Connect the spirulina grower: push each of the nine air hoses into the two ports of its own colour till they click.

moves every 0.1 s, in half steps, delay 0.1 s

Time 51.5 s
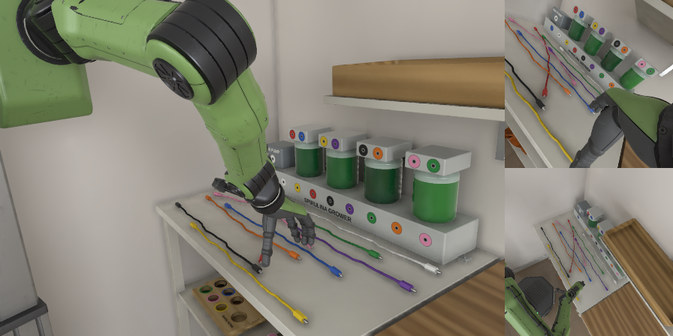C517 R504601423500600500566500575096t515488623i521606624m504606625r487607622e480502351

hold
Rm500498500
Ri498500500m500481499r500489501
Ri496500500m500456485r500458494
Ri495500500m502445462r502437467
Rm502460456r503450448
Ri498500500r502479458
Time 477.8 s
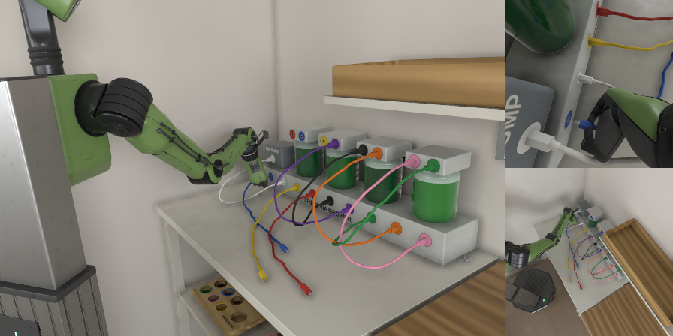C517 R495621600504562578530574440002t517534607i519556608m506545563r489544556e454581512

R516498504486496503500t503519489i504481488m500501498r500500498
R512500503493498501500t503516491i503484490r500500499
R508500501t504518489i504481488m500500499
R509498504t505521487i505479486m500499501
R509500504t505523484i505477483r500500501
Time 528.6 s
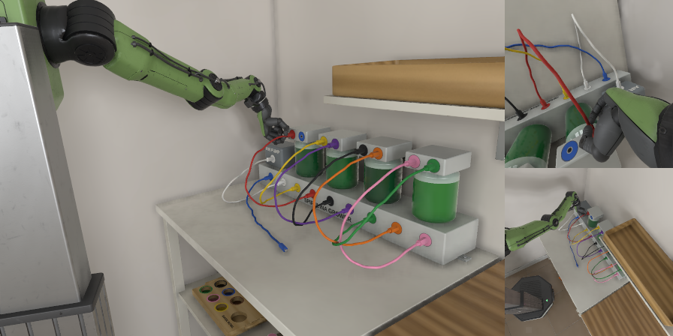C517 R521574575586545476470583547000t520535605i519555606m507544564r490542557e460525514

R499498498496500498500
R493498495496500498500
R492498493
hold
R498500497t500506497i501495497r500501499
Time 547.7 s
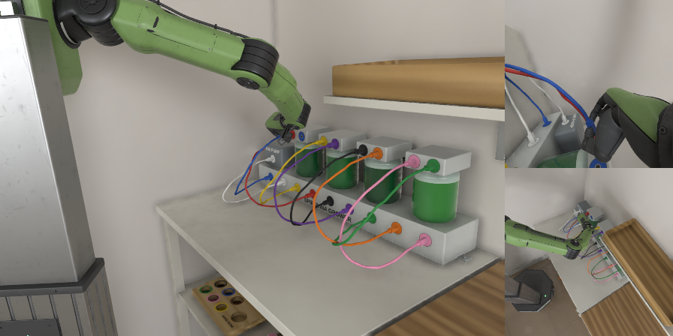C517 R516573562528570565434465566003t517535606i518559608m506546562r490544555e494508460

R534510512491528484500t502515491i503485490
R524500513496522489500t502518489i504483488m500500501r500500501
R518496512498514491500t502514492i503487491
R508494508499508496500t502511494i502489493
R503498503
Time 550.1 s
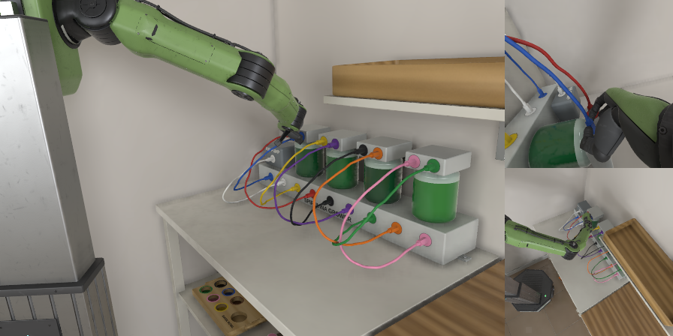C517 R528575566547569555453467582002t519535605i520558608m506546562r490544555e492515462

R504500501t501516492i501485491
Rt502518490i503483489
Rt502521488i505481487
Rt502523485i505478484
R509498496m500499500
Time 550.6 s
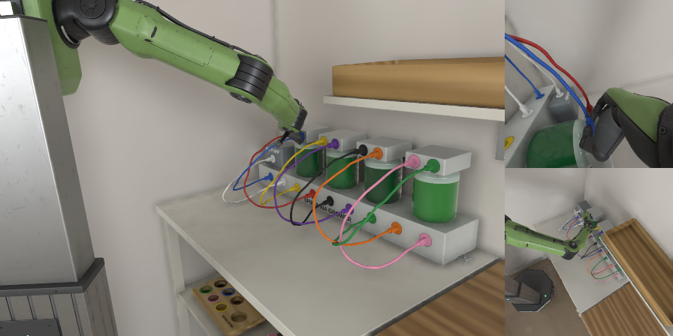C517 R528574567547568557453465581002t520535605i518559608m506546562r490543555e491516462

R511498494i505477483
R518500494502502500500
R524502495505502503500
R528504496509502506500
R528506496509502506500
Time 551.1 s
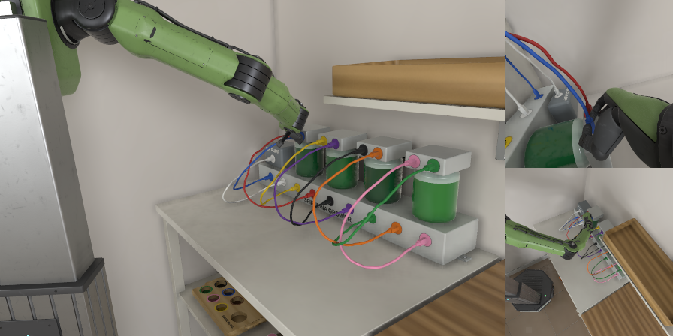C517 R529574567545567558453462580000t522537605i519559608m506545562r490543555e491517463

R524506495505502503500
R522504495503502503500t498520487i505476481
R516502493498502500500
R506500493491502496500t499520486
R503500495491500496500
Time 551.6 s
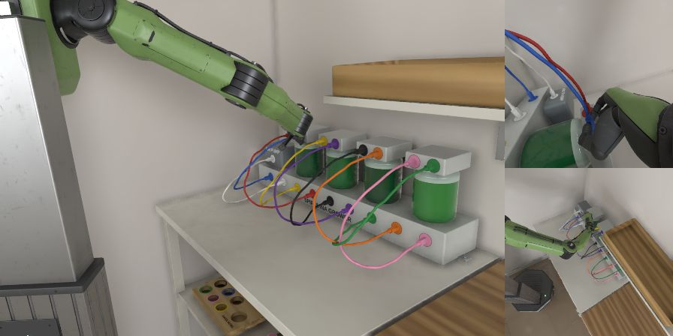C517 R530574567543565562454457577000t523538604i519560609m506545562r490543555e489519464

R504502493494500499500
R506502493
hold
hold
R501500496500500500500
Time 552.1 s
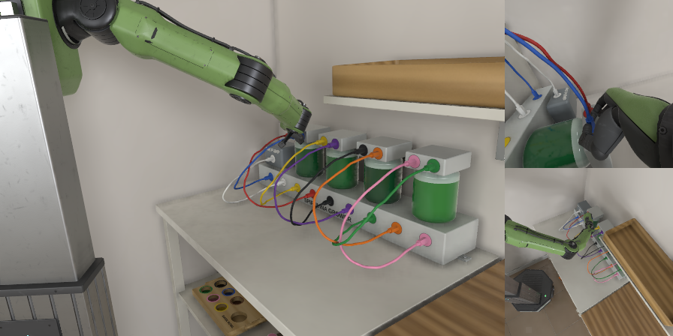C517 R529574567544567559453461579000t522538605i518560609m506545562r490543555e491517463

hold
hold
hold
hold
Rt499511494i503486492
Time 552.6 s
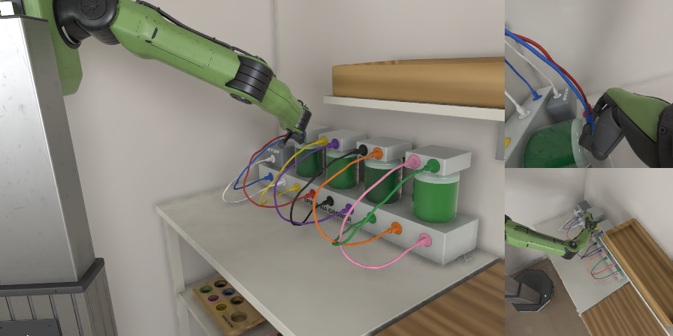C517 R529574567544567560452461579000t522538605i518560609m506545562r490543555e491517463

Rt499500500i500499500
Rt500498500i499501500
R500498500t500497500i497503499
Rt501497500i499503499
Rt501497500i499503499
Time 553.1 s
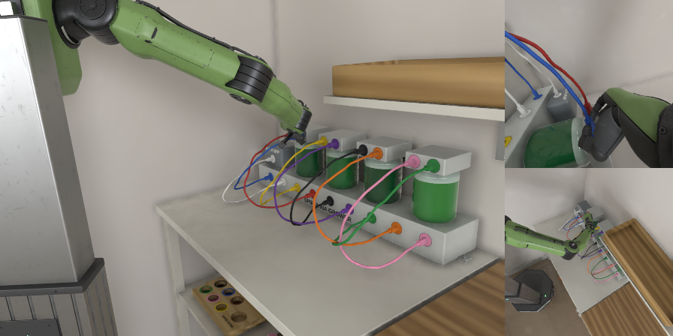C517 R530574566544567559453461579004t522535605i518563609m506545562r490543555e491517463

Ri499502500
Rt500499500
R495500497495500497500t498499501m500499505r500498504
R483500492482500490500t496498501i500499499m500499506r500497506
R474500490476498487500m500501507r500497507
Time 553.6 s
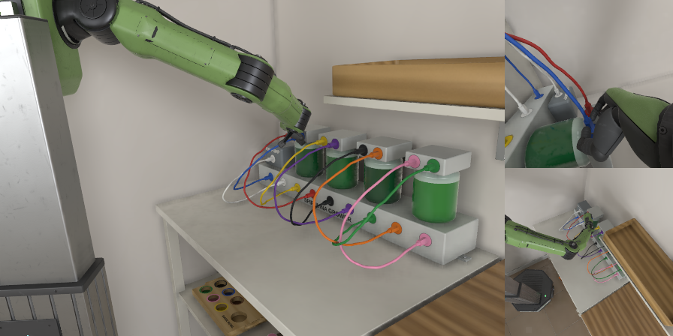C517 R529574566545568557452464580008t521532605i517565609m506544565r490542558e491516462

R472500490480498489500t497499501m500500506r500499506
R477500493487498493500m500500505r500500504
R489500495m500500502r500501503
Rm500500502
hold
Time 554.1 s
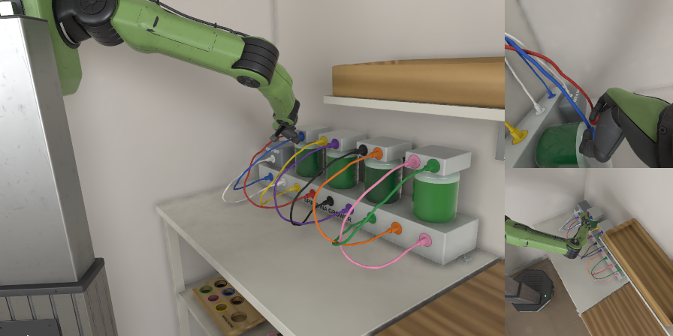C517 R524574564550572549449479583009t518530607i518564608m506544572r490540566e495508461

hold
R498500500500502500500t500505500i501495500m500500501
R498502502500502498500
R500502502502502498500i501495500
R502500502i500495500
Ri500495500
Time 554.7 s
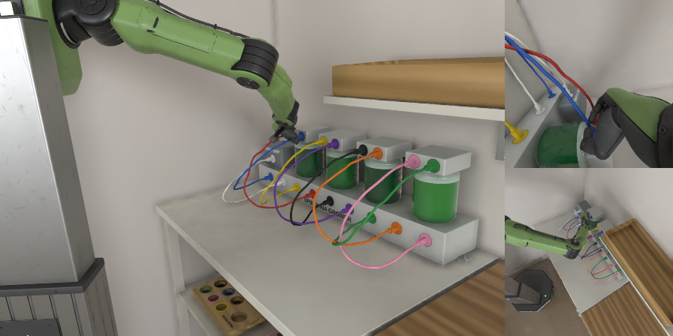C517 R524575564551571549450479584002t518535607i519560608m506544574r490540566e494509461

Rt500496500i500495500
R502500500i501495500
R504498501502500500500i501495500
R510498502503500503500t500500499i500499500
R518496502507500504500t500505498i500498498m500500499r500500499
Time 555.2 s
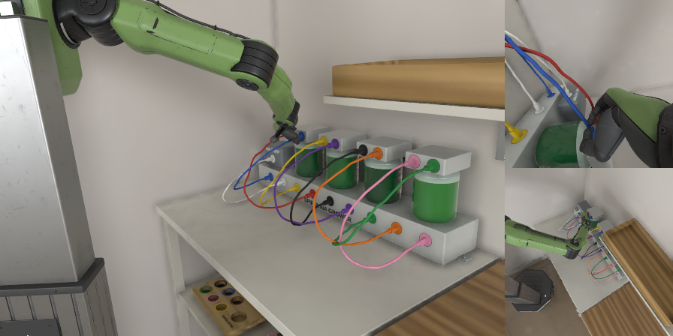C517 R525575564551571549450478584002t518531607i519552608m506544574r490540566e494509461

R522498503509502506500t501508497i501496497m500500497r500500497
R526502502511502506500t500508497i501494497
R530506503511502506500t500507497i501492496m500500497r500500497
R534508503511502506500t500507497m500500497r500500497
R540508503511504506500m500500497
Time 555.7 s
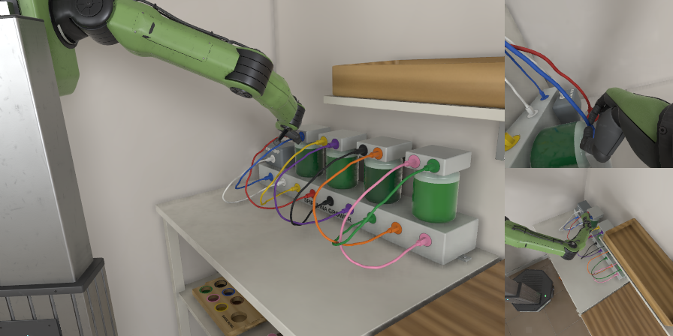C517 R526574565546569556451467581000t519535605i519554607m507544571r490541563e492514461

R539510498511504507500m500500497r500500497
R539508498507504504500m500500497
Rm500500497r500501497
hold
R538510496m500500497r500501498
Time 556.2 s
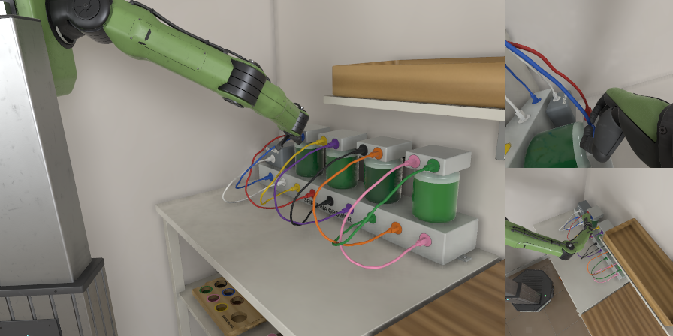C517 R527574566543566562453458577000t519536604i519555605m507544566r490541559e489519463

R536508496494504499500
R521502497485502493500
R505496495476500489500m500501499r500501499
R497496495476500489500
R491496494484500490500
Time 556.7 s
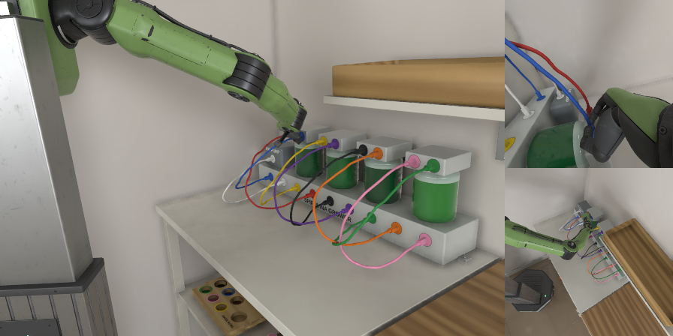C517 R527574565546569556451468581000t519535605i519555607m507544563r490542557e492514461

R491496494491502494500
Rt500507496i502490495
R497498497502500500500
R500500498503500503500
Rt501504498i501497497m500499503r500499502
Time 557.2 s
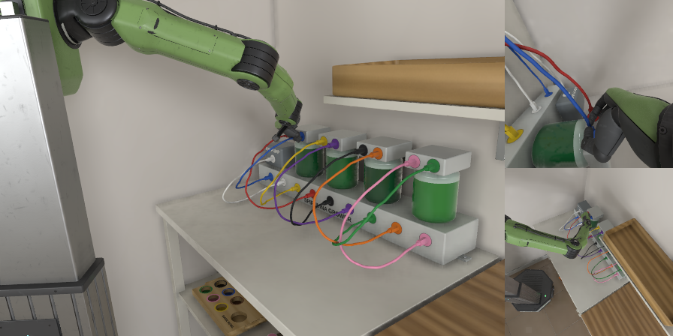C517 R526574565550571550450476583000t517535606i519553608m507545563r490543556e494509461

R500498500t500498500i499506499m500499506r500498506
R502500500t500493500i498513499m500498508r500498507
Rt500491502i498513500m500499508r500498507
Rt500494501m499500506r500500505
R498498500t500498500r500500503
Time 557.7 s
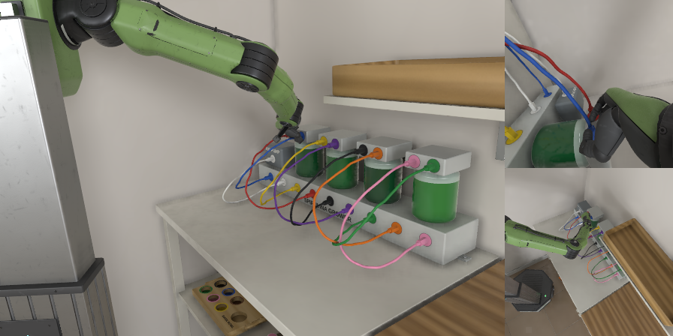C517 R527574565549571551451474583010t517529607i518564608m507543571r490540563e494510461

hold
hold
R500496498504496501500
R500492498507490506500
R497486493512480511500
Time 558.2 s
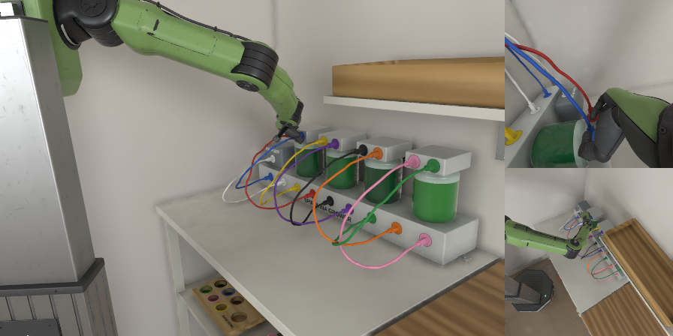C517 R526573565548570552450474582014t517527607i517568608m506543574r490540566e494510461

R494480489515472514500
R485480482515468516500
R469486475511468515500
R442500467508464512500
R418510462504462511500
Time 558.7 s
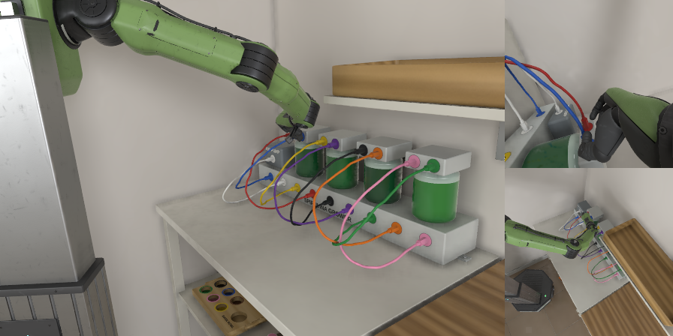C517 R522569562525568569436458564014t517527607i517568608m506543574r490540566e494510462

R405514457501460513500
R402510452501460515500
R405506446502462517500
R406500442504462517500
R409496437504464519500
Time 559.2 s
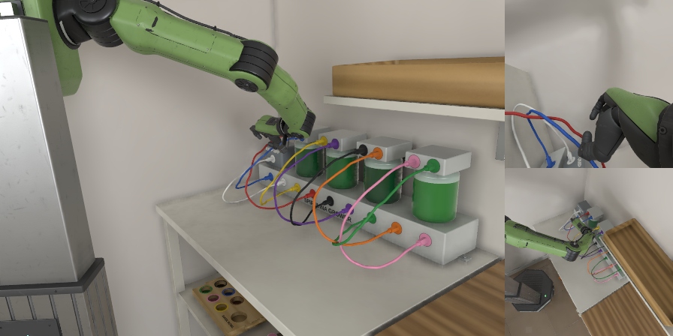C517 R498572550492566574423448538014t517527607i517568608m506543574r490540566e494509457

R414492436502466519500
R426484447502470517500
R440478464503476515500
R458472487503482513500
R470470506504486511500
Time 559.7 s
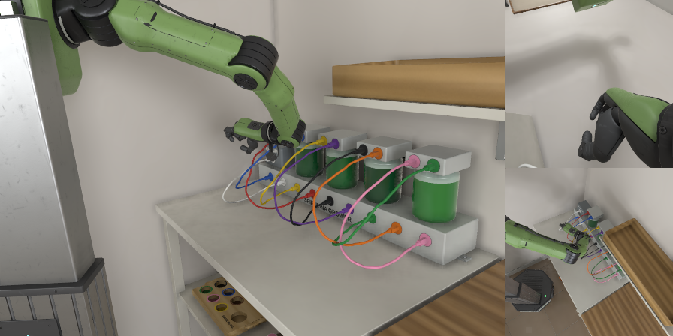C517 R476569536461560570425435514014t517527607i517568608m506543574r490540566e494508453

R480468518505490507500
R483472521503494505500
R491482514
hold
hold
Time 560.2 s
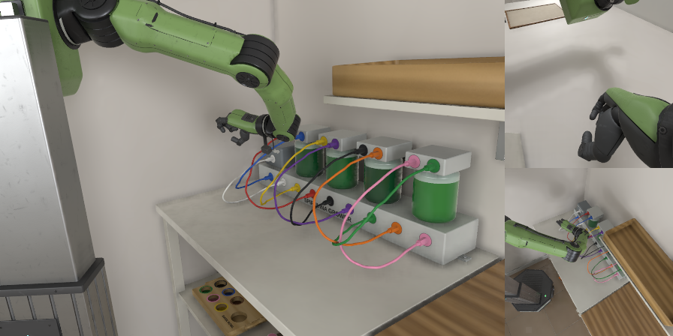C517 R471562539452556568429430506014t517527607i517568608m506543574r490540566e494507455

hold
R483514482494502509500
R465530462487504520500
R452546440481510531500
R447556425475514538500
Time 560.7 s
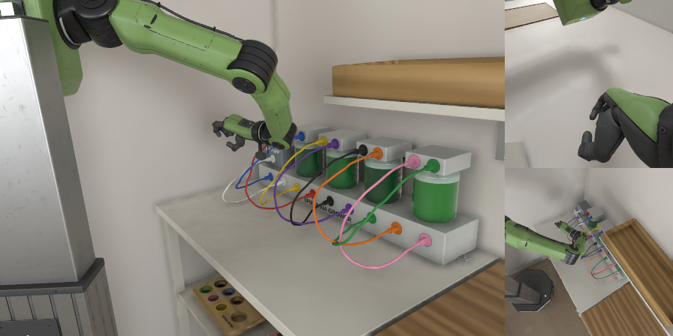C517 R466566534448555565436424512014t517527607i517568608m506543574r490540566e493510453

R449560417473516541500
R455562414471518541500
R464564412467520538500
R471564408466520533500
R478562405467520530500
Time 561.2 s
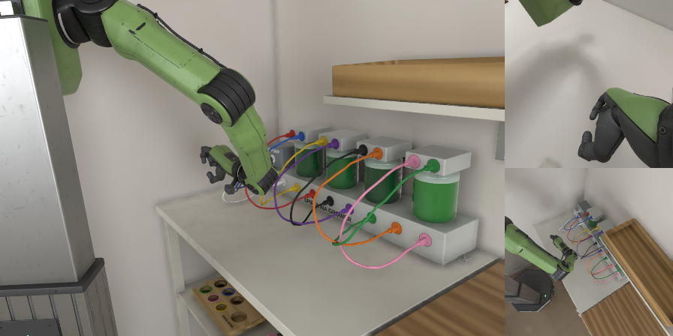C517 R454583512440551561471415543014t517527607i517568608m506543574r490540566e480523435

R480560403467520528500
R485558400468520524500
R489556399467520521500
R492552398467520519500
R492548396467520517500
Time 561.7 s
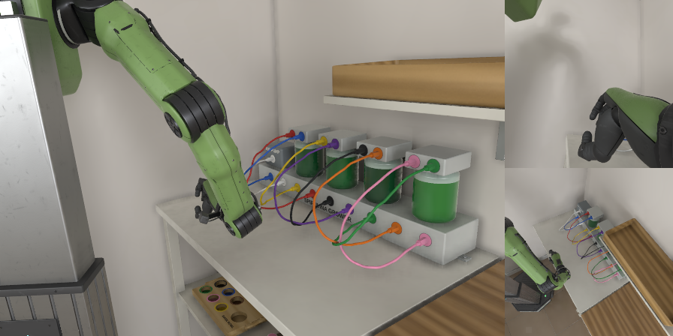C517 R450599485439555557501428570014t517527607i517568608m506543574r490540566e466527419

R493544394468518514500
R493538392468518514500
R492534390469518512500
R492530390469518512500
R492524388469518510500
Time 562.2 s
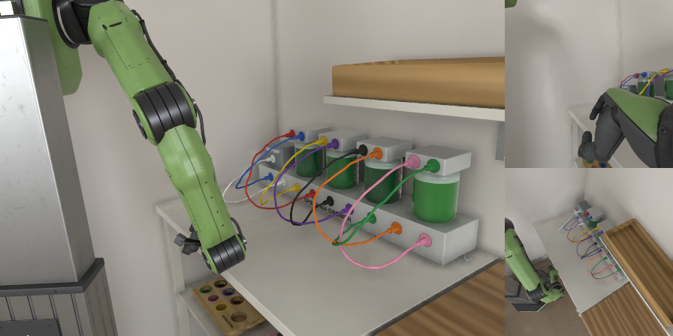C517 R448610456441563551523452585014t517527607i517568608m506543574r490540566e455526409

R492518390472516508500
R492512398474514509500
R492508408476512507500
R493504429481510504500
R495500448485506503500
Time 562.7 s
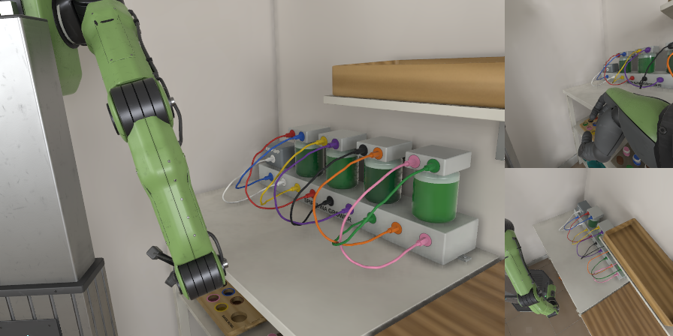C517 R446614428443570543538476589014t517527607i517568608m506543574r490540566e447523402

R498500473491502502500
R500500492
R500500502500500500500
hold
hold
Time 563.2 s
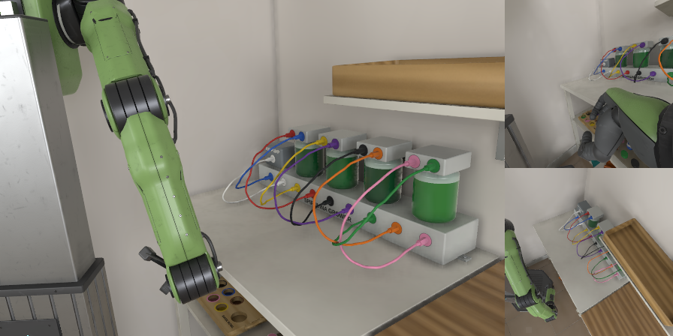C517 R445614423443572541540481589014t517527607i517568608m506543574r490540566e446521400

R500500500
hold
hold
hold
hold
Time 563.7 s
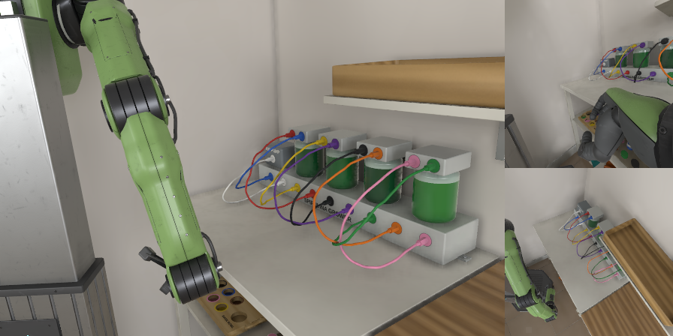C517 R445614423443572541540481589014t517527607i517568608m506543574r490540566e446521400

hold
hold
hold
hold
hold
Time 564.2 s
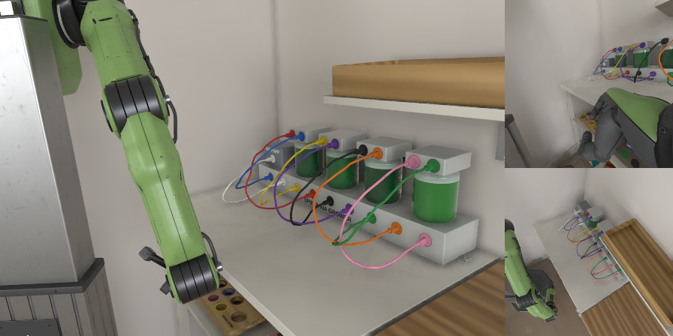C517 R445614423443572541540481589014t517527607i517568608m506543574r490540566e446521400

done
